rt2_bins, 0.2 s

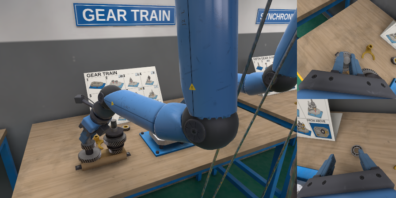R 611 -170 85, 62 18 -77, 31 -95 2, 72. L 426 383 119, 49 36 -79, 59 -81 -1, 22. Base. Camera -225 417 493, 86 -37 -35, -40 -92 -1

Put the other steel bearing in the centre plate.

0 149 111 113 131 128 115 58 128 128 128 127 128 128 255 128 128 128
